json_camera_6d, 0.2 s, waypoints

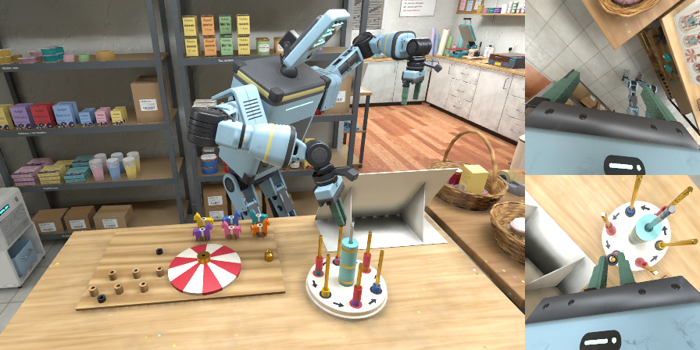R 226 127 966, 38 89 24, -44 40 -81, 19. L 630 -323 1433, 2 90 43, -69 33 -64, 110. Base. Camera 727, -2 -90 -44
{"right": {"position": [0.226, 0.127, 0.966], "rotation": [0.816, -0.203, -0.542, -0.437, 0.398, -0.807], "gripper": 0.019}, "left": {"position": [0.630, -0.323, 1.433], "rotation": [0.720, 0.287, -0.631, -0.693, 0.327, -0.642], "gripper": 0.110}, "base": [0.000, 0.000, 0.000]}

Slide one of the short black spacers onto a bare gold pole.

{"right": {"position": [0.225, 0.130, 0.968], "rotation": [0.815, -0.202, -0.543, -0.438, 0.398, -0.806], "gripper": 0.000}, "left": {"position": [0.630, -0.323, 1.433], "rotation": [0.720, 0.287, -0.631, -0.693, 0.327, -0.642], "gripper": 0.110}, "base": [0.000, 0.000, 0.000]}
